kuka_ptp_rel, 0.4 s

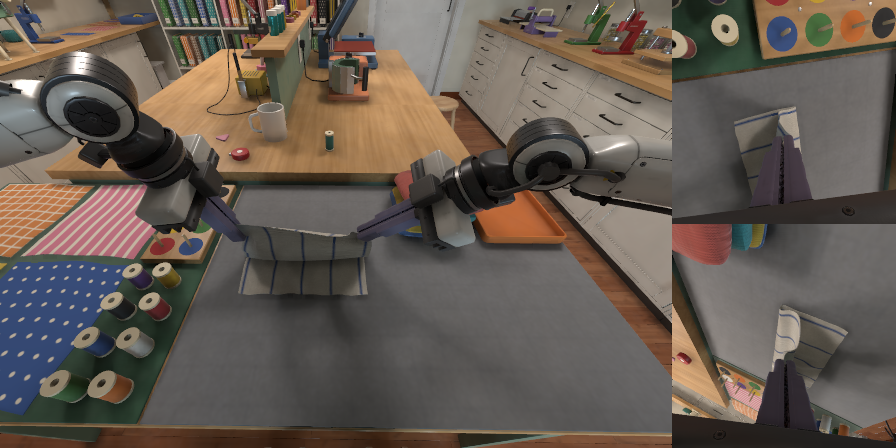R joints 96 55 -95 120 -83 45 147, 448 -54 931, 24 64 -73, -95 -1 -31, 2. L joints 93 54 -82 118 89 -84 -27, 452 177 925, 23 -17 -96, 97 0 23, 2. Torso joints 287. Base. Head 0 46. Camera 151 0 1258, 70 0 -72, 0 -100 0

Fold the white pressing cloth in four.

R: PTP_REL {A1 -0.42, A2 -6.69, A3 2.84, A4 -14.58, A5 11.96, A6 7.78, A7 -8.33}
R: GRIP(0.0)
L: PTP_REL {A1 0.75, A2 -5.90, A3 0.15, A4 -13.11, A5 3.86, A6 -2.92, A7 -6.87}
L: GRIP(0.5)
SET_torso({t1 1.8})
